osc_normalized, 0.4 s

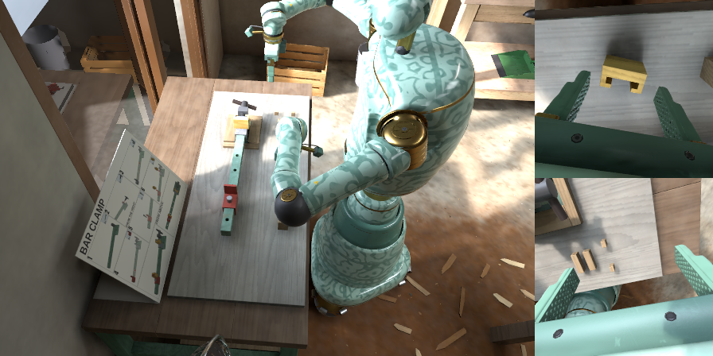R 418 -297 199, 0 0 -100, -1 -100 0, 110. L 336 117 92, 0 0 -100, 27 96 0, 74. Base. Camera 339 975 1171, 5 -62 -79, -100 -8 0

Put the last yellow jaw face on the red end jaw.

[0.000, 0.000, 0.000, 0.000, 0.000, 0.000, -0.99, -0.001, -0.003, -0.110, 0.000, 0.000, 0.000, -0.34, 0.000, 0.000, 0.000]
